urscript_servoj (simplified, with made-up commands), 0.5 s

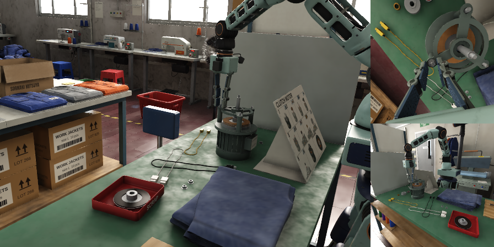R joints -13 44 -37 85 29 61 73, 582 -107 209, 0 0 -100, -97 23 0, 23. Torso joints 440. Base. Camera 64 1067 520, 48 -82 -31, -86 -51 5
servoj([-0.2266, 0.7718, -0.6486, 1.4791, 0.5058, 1.0654, 1.2654])
rq_move(212)
set_torso([0.440])
set_base([0.000, 0.000, 0.0000])

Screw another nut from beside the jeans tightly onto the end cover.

servoj([-0.2236, 0.7437, -0.6449, 1.4618, 0.4775, 1.0997, 1.2189])
rq_move(213)
